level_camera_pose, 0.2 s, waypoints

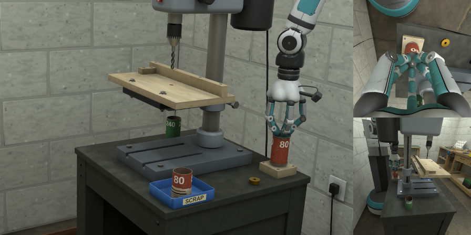R 324 446 1488, 0 100 0, -98 0 19, 20, tips 0 -18 145, 18 -5 146, 11 14 146, -11 15 146, -17 -6 145. Camera 575, 1 28 96, 100 -5 0
R581612622500600500402500519020t500500500i500500500m500500500r500500500l500500500

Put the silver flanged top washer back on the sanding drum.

R581612622500600500402500519005t500507497i490505494m497493496r506490494l509502495
